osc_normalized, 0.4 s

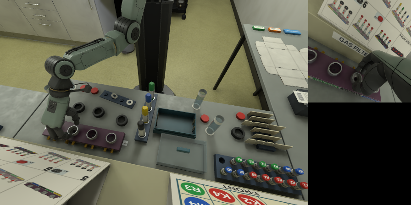R 630 -386 58, 0 0 -100, 91 -42 0, 38, tips 20 27 148, 30 84 150, 8 85 149, -14 49 72. Base. Camera 908 -61 622, -57 5 -82, 7 100 2

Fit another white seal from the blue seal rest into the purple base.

[-0.009, 0.014, 0.056, 0.000, 0.000, 0.000, 0.27, 0.000, 0.000, 0.000, 0.000, 0.000, 0.000, 0.001, -0.011, -0.002, 0.007, 0.000, 0.018, 0.000, 0.000, 0.000]
